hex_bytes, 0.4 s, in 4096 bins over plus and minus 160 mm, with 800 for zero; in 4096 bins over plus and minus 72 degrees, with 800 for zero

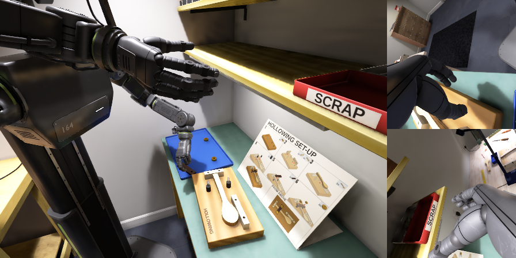R 3 57 310, 92 16 35, 29 30 -91, 81, tips 13 -10 103, 18 89 104, 3 90 105, -11 90 102, -24 88 86. L -80 574 687, 23 97 -7, 42 -3 91, 40, tips 12 -13 105, 20 -66 105, 5 -66 105, -9 -34 55, -18 -32 50. Base. Camera 703, -4 49 87, 100 8 0

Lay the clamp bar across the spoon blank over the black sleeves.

800802804800800800000800800800800800800800800800800800800800800800A73AE092388484E985815800800800800800800800800800800800800800800800800800800
